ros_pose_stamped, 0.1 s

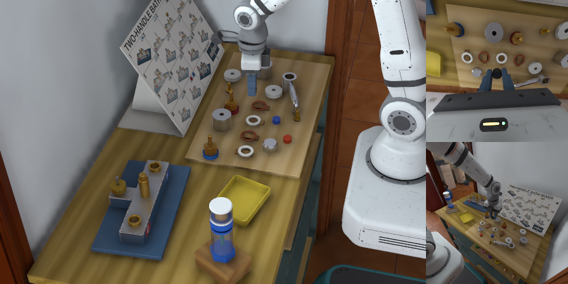R 452 -101 142, 0 -1 -100, 19 -98 1, 21. Camera 106 1329 1230, 23 -72 -65, -96 -28 -3
pose: {position: {x: 0.4517, y: -0.1009, z: 0.1416}, orientation: {x: 0.996, y: 0.093, z: -0.001, w: 0.007}}
gripper: {position: 0.0210}

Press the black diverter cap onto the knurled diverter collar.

pose: {position: {x: 0.4876, y: -0.0477, z: 0.1462}, orientation: {x: 0.996, y: 0.094, z: 0.001, w: 0.003}}
gripper: {position: 0.0102}
